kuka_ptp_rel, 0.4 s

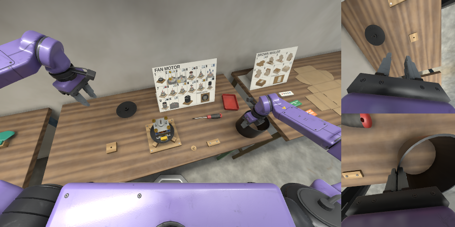R joints 59 81 103 101 56 87 -23, 444 -439 87, -1 0 -100, 33 -94 0, 7. L joints 157 66 30 112 80 104 -105, 443 347 326, 0 -1 -100, -97 26 0, 37. Torso joints 836. Base. Head 0 57. Camera 120 0 719, 54 0 -84, 0 -100 0

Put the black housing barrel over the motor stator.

R: PTP_REL {A1 4.11, A2 0.12, A3 3.54, A4 8.46, A5 -3.74, A6 10.99, A7 3.54}
R: GRIP(0.0)
L: PTP_REL {A1 -16.36, A2 -5.99, A3 4.06, A4 -7.07, A5 3.77, A6 -13.82, A7 4.53}
L: GRIP(48.2)
